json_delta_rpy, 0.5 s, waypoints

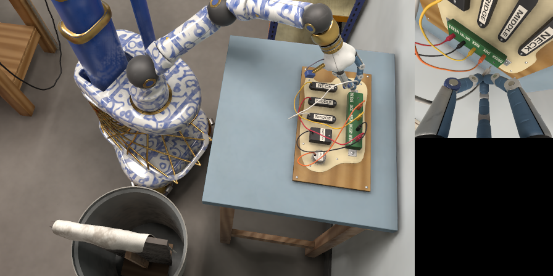R 654 285 128, 62 9 -78, -37 91 -19, 2, tips 0 -10 146, 7 4 145, -8 5 147. Base. Camera 707 -436 1163, -26 29 -92, 80 60 -3

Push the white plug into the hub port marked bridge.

{"arm": {"position": {"x": 22.6, "y": 22.8, "z": -31.6}, "rotation": {"roll": -7.9, "pitch": -0.2, "yaw": 9.6}, "grip": 0.00, "thumb": {"thumb_x": 0.0, "thumb_y": 1.4, "thumb_z": -0.6}, "index": {"index_x": -0.8, "index_y": -0.5, "index_z": -0.3}, "middle": {"middle_x": 2.9, "middle_y": -2.3, "middle_z": -1.6}}, "base": {"forward": 0.0, "left": 0.1, "turn_left": 0.0}}
